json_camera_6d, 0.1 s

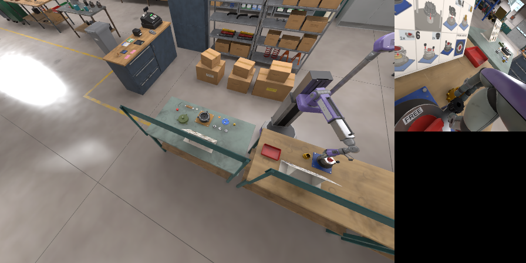R 1367 271 1410, 9 48 87, -99 -5 13, 32, tips 15 24 122, 24 71 123, 6 70 123, -8 31 78, -18 32 70. Base. Camera 1626, -9 -47 -88
{"arm": {"position": [1.367, 0.271, 1.410], "rotation": [-0.106, 0.876, -0.471, -0.990, -0.049, 0.131], "gripper": 0.032, "thumb": [0.015, 0.024, 0.122], "index": [0.024, 0.071, 0.123], "middle": [0.006, 0.070, 0.123], "ring": [-0.008, 0.031, 0.078], "little": [-0.018, 0.032, 0.070]}, "base": [0.000, 0.000, 0.000]}

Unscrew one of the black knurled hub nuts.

{"arm": {"position": [1.368, 0.272, 1.410], "rotation": [-0.536, 0.766, -0.356, -0.839, -0.437, 0.323], "gripper": 0.023, "thumb": [0.015, 0.029, 0.122], "index": [0.024, 0.064, 0.123], "middle": [0.006, 0.066, 0.123], "ring": [-0.008, 0.031, 0.078], "little": [-0.018, 0.032, 0.071]}, "base": [0.000, 0.000, 0.000]}
